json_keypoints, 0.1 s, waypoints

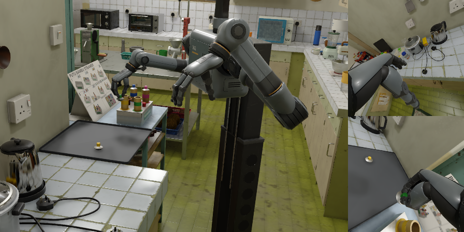R 345 -474 191, 1 0 -100, 100 2 1, 8, tips 17 33 123, 25 58 125, 6 57 124, -14 43 56. L 382 471 457, 0 0 -100, -100 0 0, 96, tips 17 13 122, 29 -106 123, 6 -107 125, -18 -107 121. Base. Camera 879 1476 791, -38 -87 -33, -92 38 5
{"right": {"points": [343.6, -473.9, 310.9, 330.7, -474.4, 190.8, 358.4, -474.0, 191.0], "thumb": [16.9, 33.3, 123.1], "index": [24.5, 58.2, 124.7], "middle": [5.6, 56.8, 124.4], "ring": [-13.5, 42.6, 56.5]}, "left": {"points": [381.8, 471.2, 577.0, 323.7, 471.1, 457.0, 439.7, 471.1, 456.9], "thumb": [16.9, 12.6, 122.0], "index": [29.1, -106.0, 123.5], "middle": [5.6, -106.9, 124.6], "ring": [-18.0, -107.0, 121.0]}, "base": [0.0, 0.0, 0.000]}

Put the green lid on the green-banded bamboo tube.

{"right": {"points": [258.0, -510.7, 325.0, 248.8, -511.2, 204.9, 268.8, -511.2, 205.0], "thumb": [18.8, 47.6, 118.5], "index": [23.5, 49.5, 121.7], "middle": [5.6, 51.1, 121.7], "ring": [-13.3, 41.9, 57.1]}, "left": {"points": [381.7, 471.7, 577.2, 323.7, 471.7, 457.2, 439.7, 471.7, 457.2]}}
